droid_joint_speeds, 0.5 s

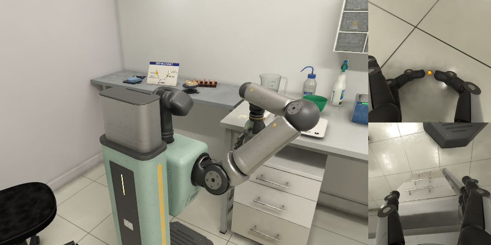R joints 161 42 -125 123 -81 50 69, 384 -232 740, 0 -1 -100, 0 100 -1, 126, tips 0 -75 145, 23 74 147, 0 74 147, -23 74 147. L joints 29 47 -122 56 15 -39 -132, 332 581 9, 45 46 -76, 59 -80 -13, 16, tips 0 18 129, 23 -103 129, 0 -16 131, -23 -103 129. Torso joints 258. Base. Camera -635 -600 1350, 73 54 -41, 59 -81 -1

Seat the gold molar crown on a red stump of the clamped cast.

[0.00, 0.00, 0.00, 0.00, 0.00, 0.00, 0.00, 0.00, 0.000, 0.000, 0.000, 0.000, 0.000, 0.000, 0.000, 0.000, 0.000, 0.000, 0.000, 0.000, -0.01, -0.02, 0.00, -0.04, -0.01, 0.02, 0.01, 0.87, 0.000, 0.000, 0.000, 0.000, 0.000, 0.000, 0.000, 0.000, 0.000, 0.000, 0.000, 0.000, 0.000, 0.000, 0.000, 0.000]
